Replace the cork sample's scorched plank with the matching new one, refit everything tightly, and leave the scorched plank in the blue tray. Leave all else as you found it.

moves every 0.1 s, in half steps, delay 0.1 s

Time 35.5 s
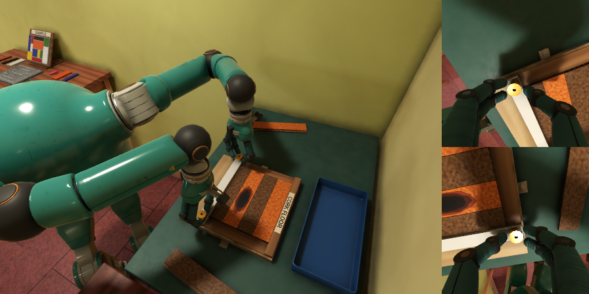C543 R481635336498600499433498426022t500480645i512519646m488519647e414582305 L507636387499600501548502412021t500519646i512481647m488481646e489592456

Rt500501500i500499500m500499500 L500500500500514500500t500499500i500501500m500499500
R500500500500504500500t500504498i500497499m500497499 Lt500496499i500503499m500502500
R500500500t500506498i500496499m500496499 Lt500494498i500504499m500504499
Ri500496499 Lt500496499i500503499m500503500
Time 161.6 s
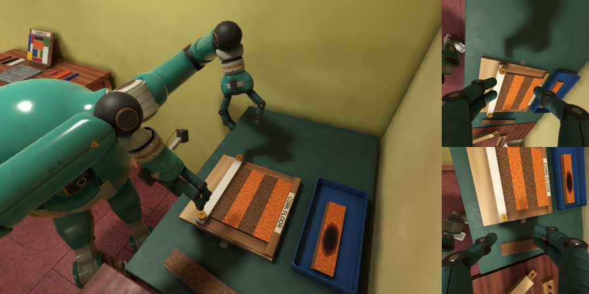C543 R477608329535594501578472445059t500461645i512537647m488538647e400569282 L511609394518594471595476479059t500539645i512462646m488462646e471590468

hold
hold
hold
hold
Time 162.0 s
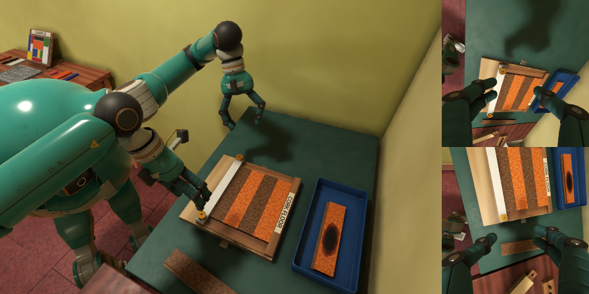C543 R477608329534594501578472444059t500461645i512537647m488538647e400569282 L511609394518594471595476479059t500539645i512462646m488462646e471590468

hold
hold
hold
hold
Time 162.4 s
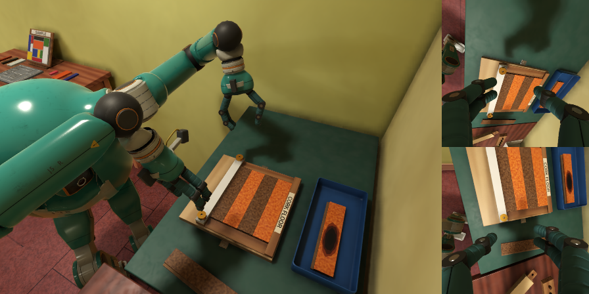C543 R477608329534594501578472444059t500461645i512537647m488538647e400569282 L511609394518594471595476479059t500539645i512462646m488462646e471590468

done
